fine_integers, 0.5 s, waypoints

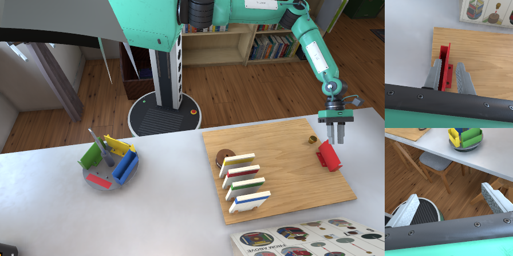R 382 -365 258, 34 79 -51, 91 -41 -4, 110. L 408 883 120, 76 25 -60, 31 -95 0, 26. Base. Camera 981 427 790, -58 -12 -80, -25 97 3
38230,-36524,25786,-19702,-12407,-10887,11000,40847,88264,12044,-26578,-4159,-13269,2623,0,0,0

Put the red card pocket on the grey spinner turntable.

38257,-36499,25782,-19695,-12407,-10901,11000,43663,89287,8277,-26560,-4169,-13262,2623,-4,19,-1
